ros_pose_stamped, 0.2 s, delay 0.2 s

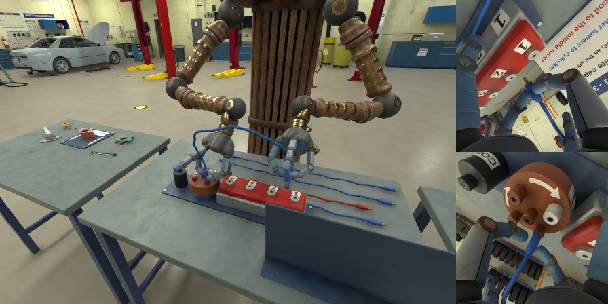R 667 -121 113, 54 -24 -81, 40 92 0, 28, tips 0 -23 163, 145 0 158, 0 24 163, -143 0 160. L 621 172 160, 77 -1 -63, 1 100 -1, 10, tips 0 14 162, 115 0 177, 0 -15 163, -116 0 176. Base. Camera 1211 215 592, -79 -34 -51, -39 92 -2
right_pose: {position: {x: 0.6673, y: -0.1209, z: 0.1127}, orientation: {x: 0.194, y: 0.931, z: -0.064, w: 0.304}}
right_gripper: {position: 0.0275}
right_thumb: {thumb_x: 0.0000, thumb_y: -0.0234, thumb_z: 0.1631}
right_index: {index_x: 0.1453, index_y: 0.0000, index_z: 0.1576}
right_middle: {middle_x: 0.0002, middle_y: 0.0238, middle_z: 0.1628}
right_ring: {ring_x: -0.1431, ring_y: -0.0001, ring_z: 0.1602}
left_pose: {position: {x: 0.6207, y: 0.1717, z: 0.1599}, orientation: {x: 0.003, y: 0.903, z: -0.004, w: 0.429}}
left_gripper: {position: 0.0096}
left_thumb: {thumb_x: 0.0000, thumb_y: 0.0139, thumb_z: 0.1623}
left_index: {index_x: 0.1152, index_y: 0.0000, index_z: 0.1770}
left_middle: {middle_x: -0.0002, middle_y: -0.0152, middle_z: 0.1628}
left_ring: {ring_x: -0.1161, ring_y: 0.0004, ring_z: 0.1765}
base: {forward: 0.0000, left: 0.0000, turn_left: 0.000}

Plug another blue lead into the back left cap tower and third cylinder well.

right_pose: {position: {x: 0.6600, y: -0.1179, z: 0.1154}, orientation: {x: 0.194, y: 0.931, z: -0.064, w: 0.303}}
right_gripper: {position: 0.0265}
right_thumb: {thumb_x: 0.0000, thumb_y: -0.0231, thumb_z: 0.1632}
right_index: {index_x: 0.1455, index_y: 0.0000, index_z: 0.1577}
right_middle: {middle_x: 0.0001, middle_y: 0.0234, middle_z: 0.1627}
right_ring: {ring_x: -0.1472, ring_y: -0.0001, ring_z: 0.1561}
left_pose: {position: {x: 0.6209, y: 0.1717, z: 0.1599}, orientation: {x: 0.003, y: 0.903, z: -0.005, w: 0.429}}
left_gripper: {position: 0.0000}
left_thumb: {thumb_x: 0.0000, thumb_y: -0.0009, thumb_z: 0.1496}
left_index: {index_x: 0.1153, index_y: 0.0000, index_z: 0.1769}
left_middle: {middle_x: -0.0002, middle_y: 0.0078, middle_z: 0.1433}
left_ring: {ring_x: -0.1167, ring_y: 0.0003, ring_z: 0.1763}
base: {forward: 0.0001, left: 0.0000, turn_left: 0.000}
